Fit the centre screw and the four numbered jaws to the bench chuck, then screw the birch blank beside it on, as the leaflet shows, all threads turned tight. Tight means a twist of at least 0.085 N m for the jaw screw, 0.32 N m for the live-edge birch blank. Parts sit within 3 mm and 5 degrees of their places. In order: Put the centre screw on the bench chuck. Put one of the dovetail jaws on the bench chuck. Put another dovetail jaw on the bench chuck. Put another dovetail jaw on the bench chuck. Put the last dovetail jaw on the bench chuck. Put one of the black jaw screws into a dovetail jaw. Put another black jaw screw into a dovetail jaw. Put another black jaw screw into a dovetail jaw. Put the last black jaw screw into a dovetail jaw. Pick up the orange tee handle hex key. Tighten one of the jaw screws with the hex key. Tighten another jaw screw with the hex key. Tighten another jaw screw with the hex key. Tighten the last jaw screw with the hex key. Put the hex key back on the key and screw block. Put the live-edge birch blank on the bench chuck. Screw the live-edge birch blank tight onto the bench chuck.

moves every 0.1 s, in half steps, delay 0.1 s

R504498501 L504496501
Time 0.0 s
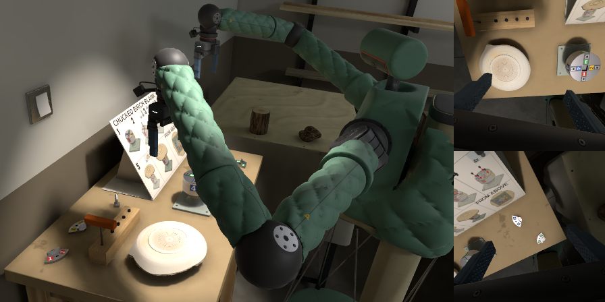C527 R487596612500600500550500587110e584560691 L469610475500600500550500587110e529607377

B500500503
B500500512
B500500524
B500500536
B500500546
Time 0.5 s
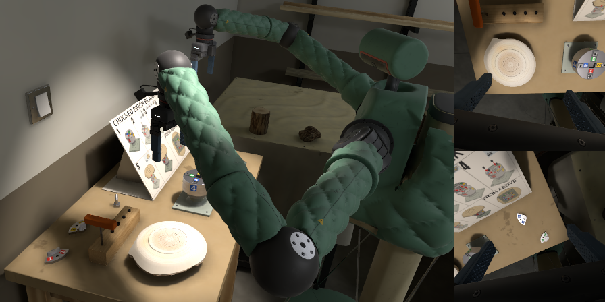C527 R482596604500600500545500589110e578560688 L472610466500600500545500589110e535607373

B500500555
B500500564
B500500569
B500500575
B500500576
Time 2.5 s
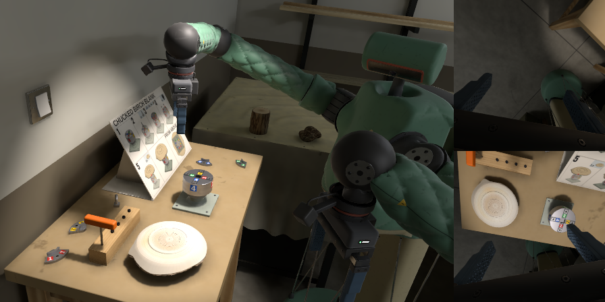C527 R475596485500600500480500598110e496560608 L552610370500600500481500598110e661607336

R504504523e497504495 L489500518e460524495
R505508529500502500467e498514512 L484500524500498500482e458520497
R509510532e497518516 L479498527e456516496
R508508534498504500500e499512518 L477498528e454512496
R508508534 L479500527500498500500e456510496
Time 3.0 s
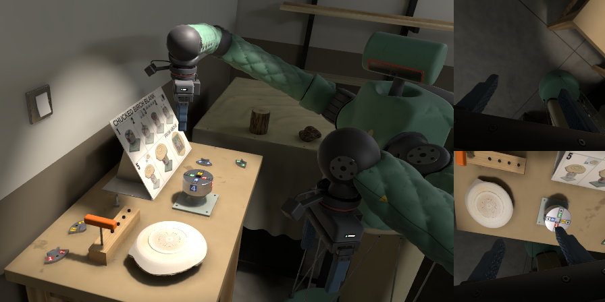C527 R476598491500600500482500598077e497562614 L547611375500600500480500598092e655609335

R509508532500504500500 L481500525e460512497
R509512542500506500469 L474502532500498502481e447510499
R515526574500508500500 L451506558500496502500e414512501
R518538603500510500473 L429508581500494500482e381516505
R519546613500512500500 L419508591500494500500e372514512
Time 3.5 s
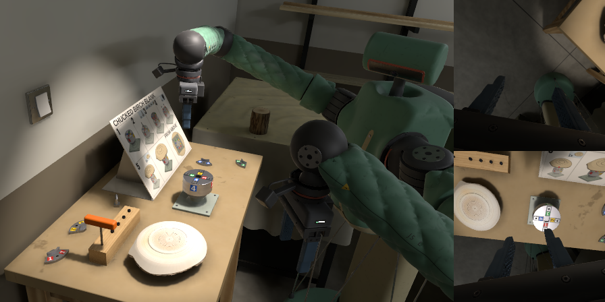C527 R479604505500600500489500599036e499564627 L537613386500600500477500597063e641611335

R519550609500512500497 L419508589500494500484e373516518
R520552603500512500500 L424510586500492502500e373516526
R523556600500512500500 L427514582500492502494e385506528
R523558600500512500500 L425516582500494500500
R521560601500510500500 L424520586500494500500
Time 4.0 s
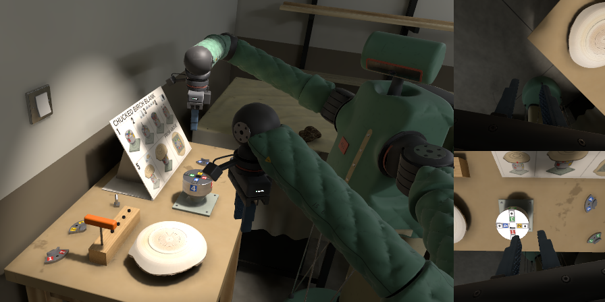C527 R483620534500600500500500600026e508574655 L514616410500600500470500595033e609613340

R519562601500510498500 L424522586500494502500
R517562598500512498500e549546578 L424522584500494502500e432410531
R519564597500512500500e554540573 L425524582500494500500e435398533
R524566596502510500500 L417526591502492502500e413430546
R520572595500510500500 L412528594500492502500
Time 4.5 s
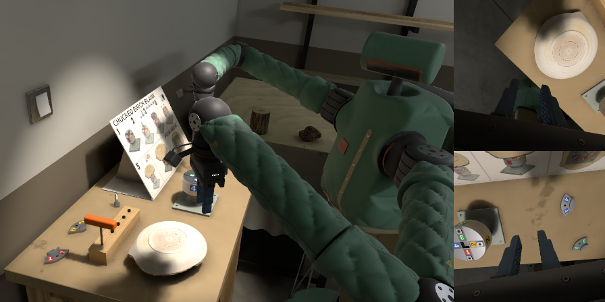C527 R488638561500600500511500599026e524586680 L494623432501600500465501594033e585606349

R514578592500510500500 L418528587500494500500
R515576586500510500500 L420528583502494500500
R517570578500508500500 L423526582502494502500
R516562562500506500500 L427526581500494502500e414508572
R511548541502506500500 L429528579500494502500e420510573
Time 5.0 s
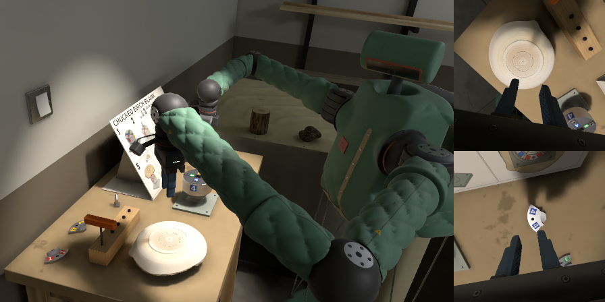C527 R492659585500600499519501598026e543599699 L470632457501600500459501591033e558605366

R506530521 L428532577502494502500e421514579
R503514507 L426538574502494502500e425518582
R502504498 L426540576500494502500e426522588
L425538578500494502500e429518591
R504496499 L427538579502494502500e435520594
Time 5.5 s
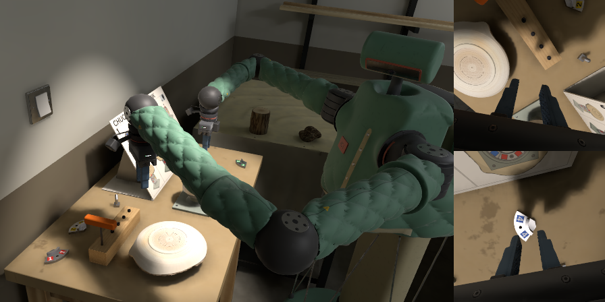C527 R493666589500600500521500598026e548602703 L449642479501600499454501589033e538607387

L430538577502494502500e438518597
L430538575500494502500
L438540566500494502500
L450538554
L466532533502498500500
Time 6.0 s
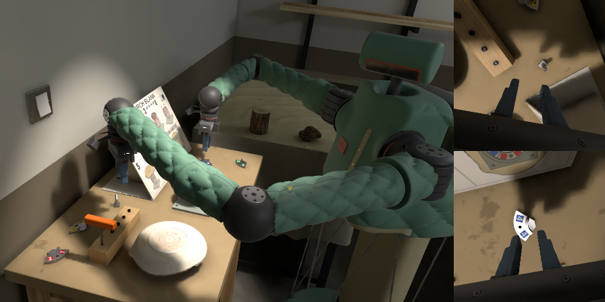C527 R493666590500600500521500598026e548602703 L430654500500600499449501586033e523611412

R503496496 L483522515
L495512505
L500504498500500502500
hold
hold
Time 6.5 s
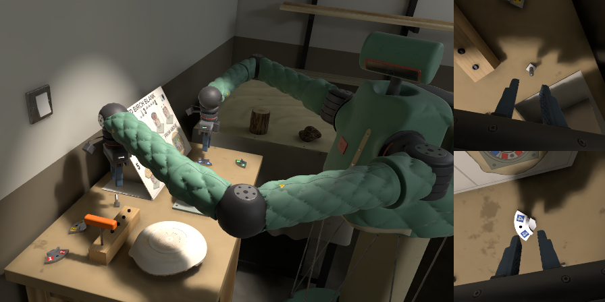C527 R493666589500600500521500598026e548602703 L426659503500600500448500586033e520614418

hold
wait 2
R503496496 L505494497
R505494495 L507492495
hold
hold
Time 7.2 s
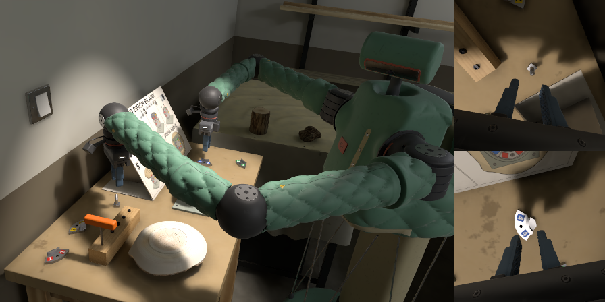C527 R493665589500600500521500598026e548602702 L427658503500600500448500586033e521614418

hold
L500506498
R502496498 L498518500
L496532501e495518519
L496542501e492524523
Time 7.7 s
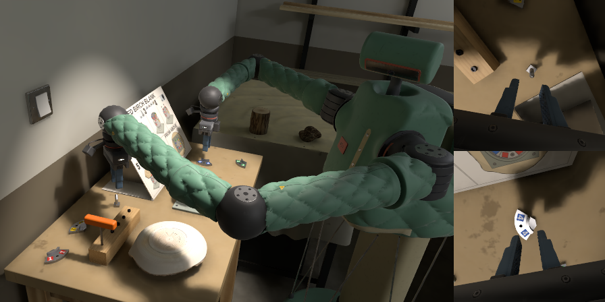C527 R493665589500600500521500598026e548602702 L426661503500600500448500586033e520615418

L498542500e495526519
L500540500e495528519
L500536500e495524519
L502532498
L502520498
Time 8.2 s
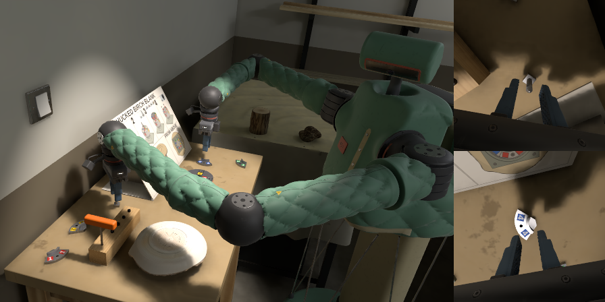C527 R493665589500600500521500598026e548602702 L425673504500600500448500586033e520620419

L504512499
L502504498
L502500498
hold
L502496500500498500467
hold
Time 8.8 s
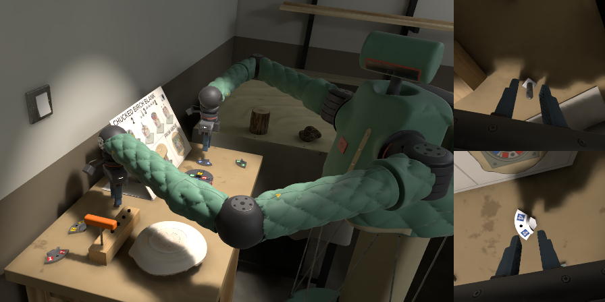C527 R493665589500600500521500598026e548602702 L425676503500600500448500586033e521622419

hold
hold
hold
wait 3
L504492499
L505484497
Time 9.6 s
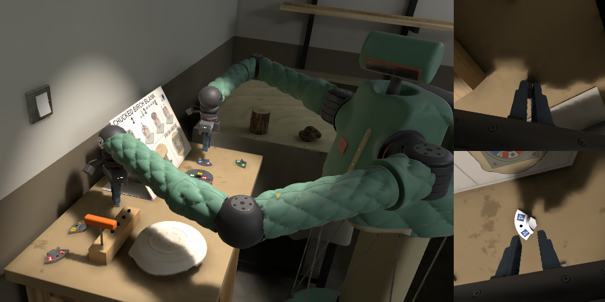C527 R493665589500600500521500598026e548602702 L425676504500600500448500585007e521622419

L507472495502502502500
L512460492502504502500
L525448484500508500500
L542442479500514498500e508480477
L564440483500518500500e514476464
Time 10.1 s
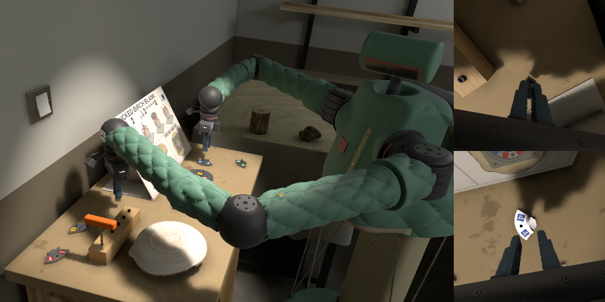C527 R493665589500600500521500598026e548602702 L428668502499600500451500587007e522619416

L579438490500518500500e519478459
L588436505500518498500e516480468
Re492500497 L592440520500516498500
L596448529500514498500
L598454532500514498500
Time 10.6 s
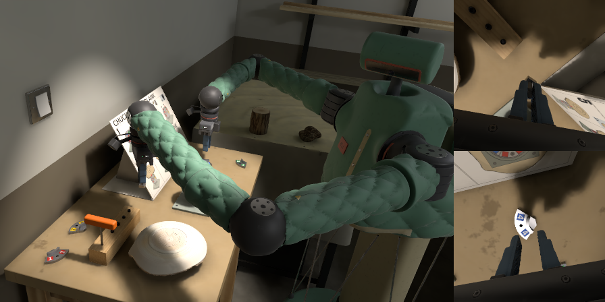C527 R494665589500600500521500598026e548602703 L449652502499600500466499594007e528611403

L602466532500514498500
L605470537500512498500
L603478536500510500500
L597484535500510500500
L580494528500508498500e495500505
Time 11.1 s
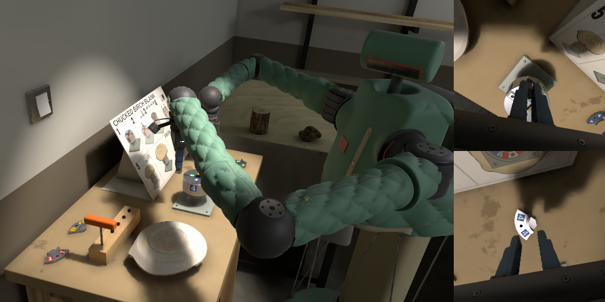C527 R493665589500600500521500598026e548602702 L476643511499600500478500597007e530609399

Re491500492 L559502521500506498500
L534506512
L515506505
hold
hold
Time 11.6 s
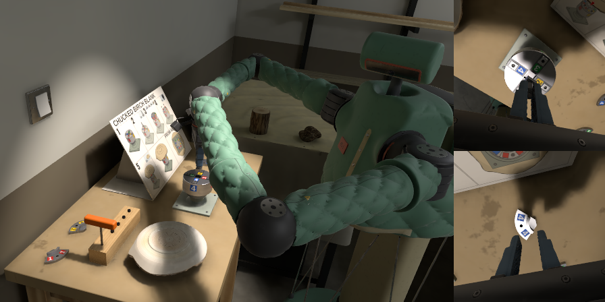C527 R493665589500600500521500598026e548601702 L489644516499600500482500598007e530609398

hold
hold
hold
L504498501
hold
hold
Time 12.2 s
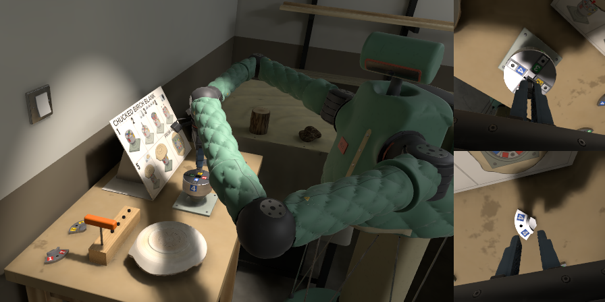C527 R493665589500600500521500598026e548602702 L489645517500600500482500598007e530609399

hold
R502506498 L502502498
R500518498 L500506498
R500532498 L500514500
R500542498 L500518500
R500544498 L502516498
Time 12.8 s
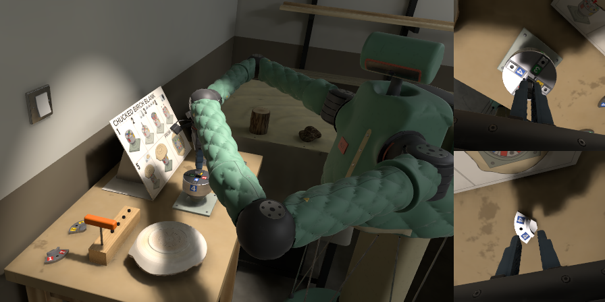C527 R493670589500600500521500598026e547603702 L489647517500600500482500598007e530610399

R502536498 L502512498500500500500
R502524498 L502512498
R502512498 L502512498
R504504499 L502510498
L502506498
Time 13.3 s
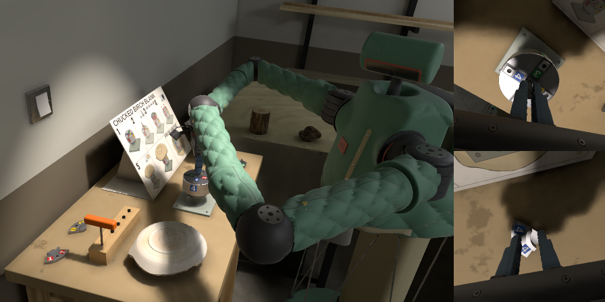C527 R493679589500600500521500598026e546606702 L489652517500600500482500598007e530613399

hold
hold
R500498498500500500474
hold
R502496498
hold
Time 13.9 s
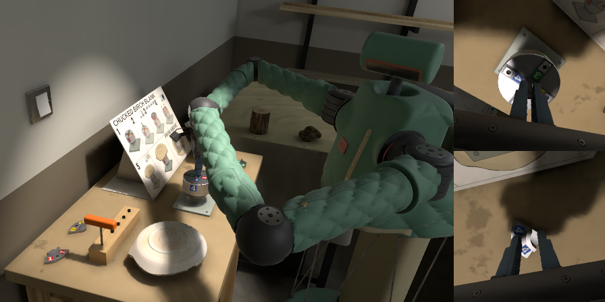C527 R493679589500600500521500598016e546606702 L489653517500600500482500598007e530614399

hold
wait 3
R502492498 L502498498500500500518
R502484498
R501470494
R501458484e484484489 L502494498
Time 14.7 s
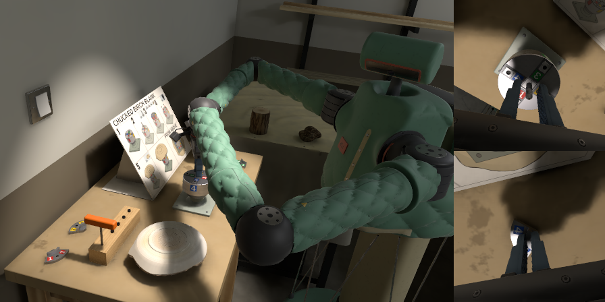C527 R493677589500600500521500598008e546606702 L489653517500600500482500598025e530614399

R500444464e466478476 L502488498
R498436443500500502500e451476465 L503482496
R494436420e430472445 L499470496500498500500
R493438403e417472429 L493462493500496500500
R492438395e413468418 L471456483500490500500
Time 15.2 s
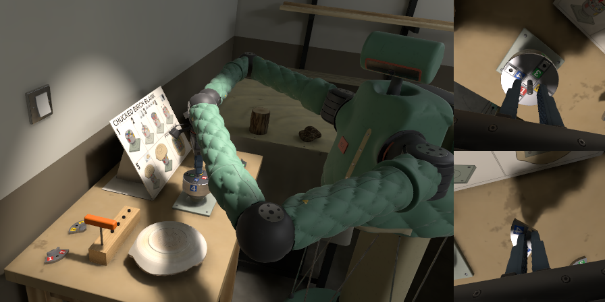C527 R491663574499600500521500598008e537600694 L488648516500600500481500598025e530612399

R492438393e418466414 L449464469500482500500
R494440393e424468413 L426478457500472500500
R494440395e429470408 L410490448500466502500
R494440395e434468405 L401498442500466502500
R494442393e438468402 L397506439500464502500
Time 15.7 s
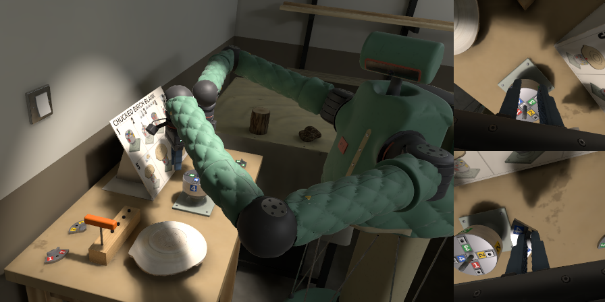C527 R489647545500600500521500598008e516589671 L469642506500600500459500591025e531608398

R496450394e443472399 L395512439500462502500
R498464398500502500500e448484402 L399518441500464502500
R501486403e452494402 L397522441500464502500
R503512415e460506416 L397526441500462502500
R505532436e469518436 L397532441500462502500
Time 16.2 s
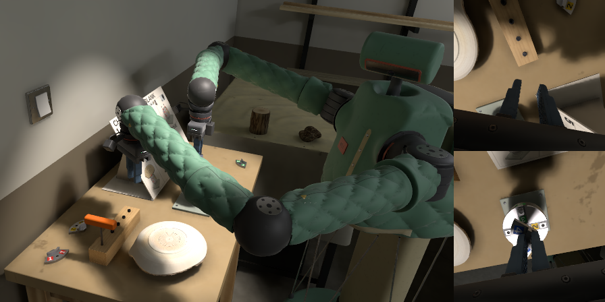C527 R487639518500600501522500598008e501581645 L440648489501600500430501572025e529608400

R505540458498502502500e477526455 L400538444500464502500
R503530482e487524479 L404544446500466502500
R503518496 L411546452500468502500
L428546459500474502500
R504500501 L448540471499482504500
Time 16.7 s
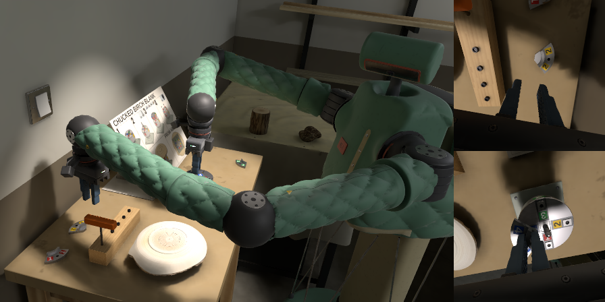C527 R488647510499600500523501597008e497584635 L413660474502600501411501545025e524612410

L472528485499490504500
L489516492498496502500
L498506498
L502500500
hold
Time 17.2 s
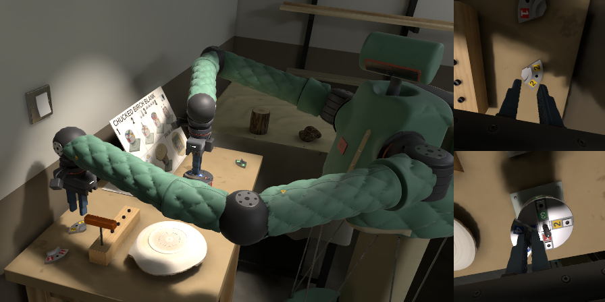C527 R488647510499600500523501597008e497584636 L407666471500600500408501539025e522615415

hold
R502502500 L504506501
R502506502500502498500 L504518501502498500500
R503514505 L504532501
R503518507 L504540501e494524521
R503516505502502500500 L504542501500500502500e492524521
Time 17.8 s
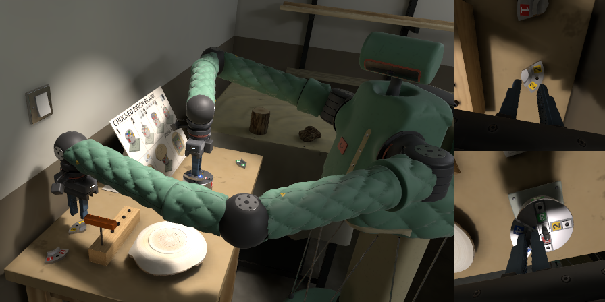C527 R488650511500600500524500597008e497586636 L407670472500600500408500538025e522618415

R504512501 L502536498e492522521
R504510499500500500500 L504526499e492524523
R502504500 L502510498e492516523
hold
hold
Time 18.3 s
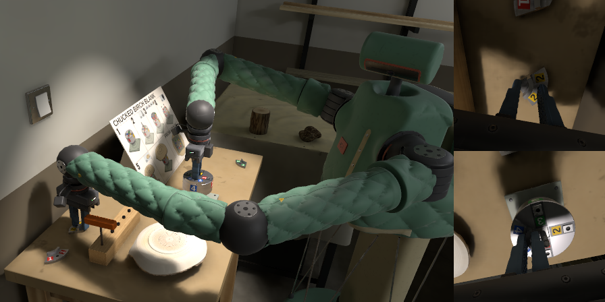C527 R488653511500600500525500597008e497587637 L407679472500600500408499538025e522622415

L502498500500500500474
hold
hold
hold
hold
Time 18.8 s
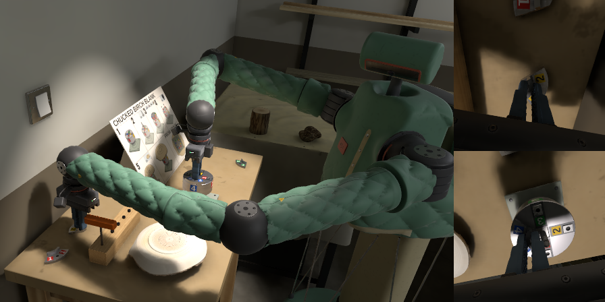C527 R488653511500600500525500597008e497588637 L407679472500600500408500538008e522622415

hold
hold
hold
R502496500
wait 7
R502498500500500500510
R502500498500500500506
hold
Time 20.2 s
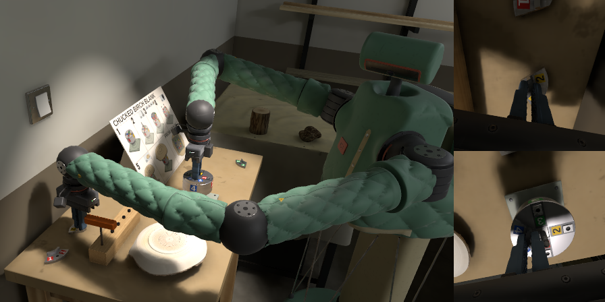C527 R488653511501600500525500597014e497588637 L407679472500600500408500538008e522622415

R502502498
hold
hold
L502496498
L502490498
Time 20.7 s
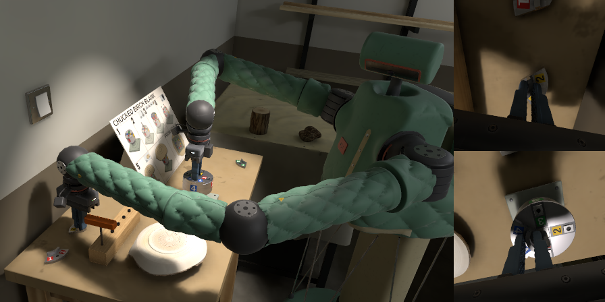C527 R488653511500600500525500597014e497588637 L407679472500600500408500538008e522622415

R502498498 L505482497
R504492499 L510468502
R504484499 L519456507
R504466501 L539446519
R501454506 L558442530
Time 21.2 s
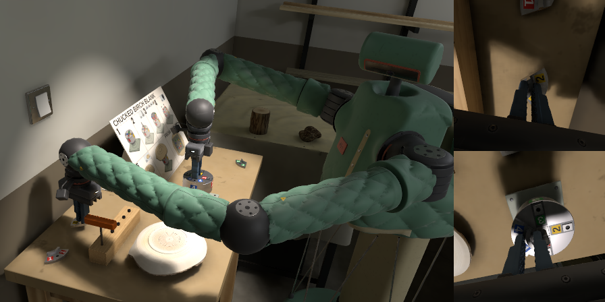C527 R488651511501600500525500597014e497587637 L410672473499600500408499538008e523619413

R495446519 L577440546e505486485
R487442538 L590442552500502498500e510486479
R479444563 L593444557500512498500e507488485
R471448584 L595448557500524498500e506490487
R464450599 L599450562500538498500e506488489
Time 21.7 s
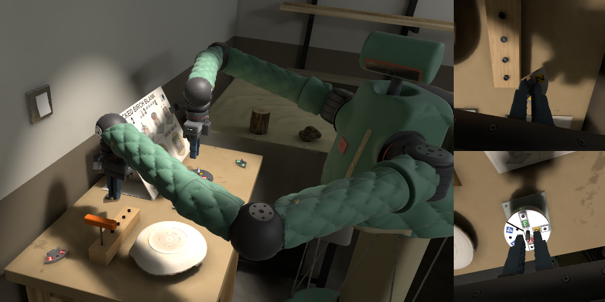C527 R484637523501600500525500597014e501582645 L432657486499600500410499544008e527614404

R464460601502500500500 L599454560500548498500
R464464601e541504568 L599454560500558498500
R464466603e543504567 L601456560500562498500
R463470607e545512567 L603456561500564498500
R463476605e543514558 L601458560502562498500
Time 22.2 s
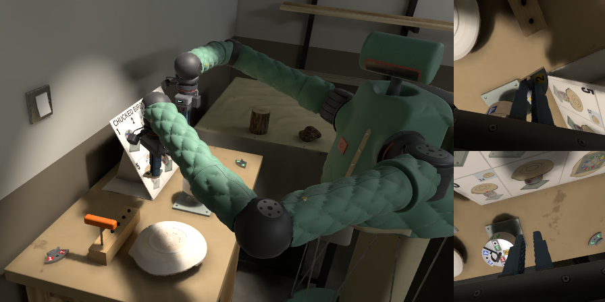C527 R473627552500600500524500597014e515581668 L459645503499600500443500582008e530609399

R461482605e541518554 L599462560502564498500
R461488607e542520552 L599470558500568498500
R467496598e535522543 L592490557500568500500
R472496580e527518531 L580512551500564500500
R480498553e515510517 L559530537500550498500
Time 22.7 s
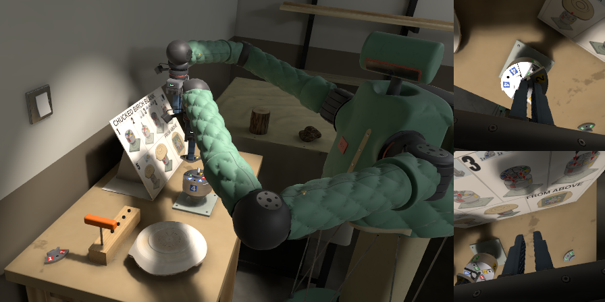C527 R463624580501600500524500597014e529585685 L484640519499600500500500600008e528607402

R489496530e505510507 L537536523500534498500
R496496510e498504500 L519530509500518500500
R502498500e493504495 L508518501500506500500
hold
L504498501
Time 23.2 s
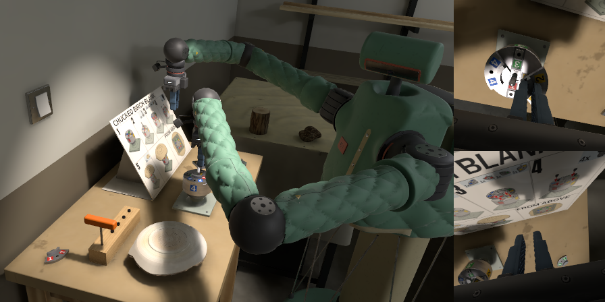C527 R460624586500600500524500597014e532587688 L491647523500600500522500597008e527612404

hold
hold
hold
hold
L501502496
L501506494500502500500
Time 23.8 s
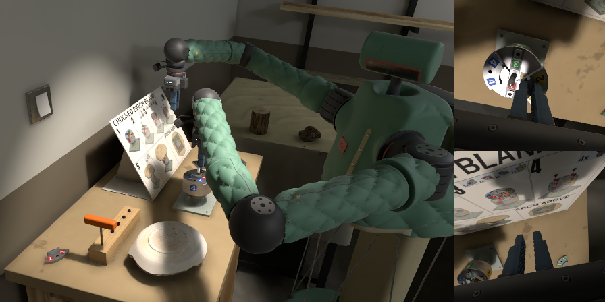C527 R460624586500600500525500597014e532587688 L491648524500600500522500597008e527612404

L499514492500504500500
L499518492
L501518494
L503512496
L503508496
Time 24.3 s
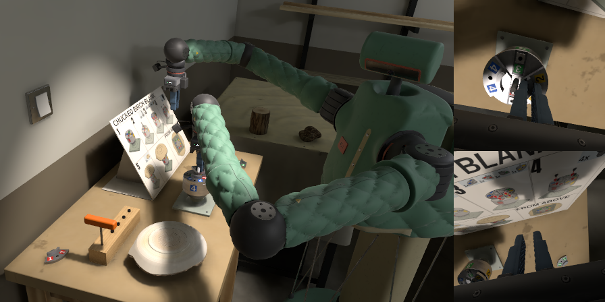C527 R460624586500600500524500597014e532587688 L490652522500600500524500597008e528614403

hold
L501504496
hold
hold
L502498498
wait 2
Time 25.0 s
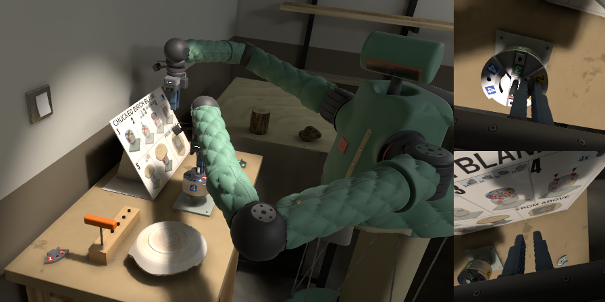C527 R460624586500600500525500597014e532587688 L491653522500600500524500597008e528615403

hold
L502496498
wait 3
L502498498500500500510
L502500498500500500506
L501502496
hold
